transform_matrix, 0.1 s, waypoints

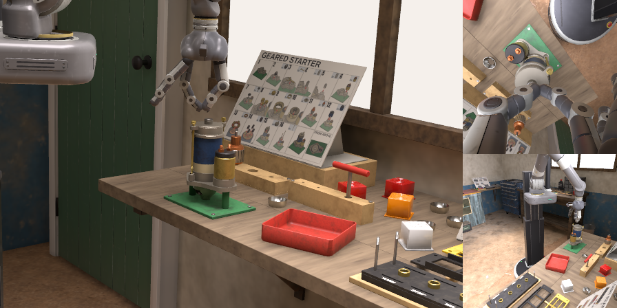R 420 247 1060, 0 1 -100, -98 19 0, 0, tips 0 -11 176, 30 112 166, 0 8 178, -30 112 167. Base. Camera 200 -1597 1382, 15 96 -23, 99 -15 5
matrix: -0.194 -0.981 0.004 0.420 -0.981 0.194 0.009 0.247 -0.010 -0.003 -1.000 1.060; gripper: 0.000; thumb: 0.000 -0.011 0.176; index: 0.030 0.112 0.166; middle: 0.000 0.008 0.178; ring: -0.030 0.112 0.167
base: 0.000 0.000 0.000

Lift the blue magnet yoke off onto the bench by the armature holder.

matrix: -0.320 -0.947 0.005 0.424 -0.947 0.320 0.008 0.251 -0.010 -0.003 -1.000 1.062; thumb: 0.000 -0.003 0.173; index: 0.030 0.104 0.171; middle: 0.000 -0.005 0.172; ring: -0.030 0.106 0.171
base: 0.000 0.000 0.001
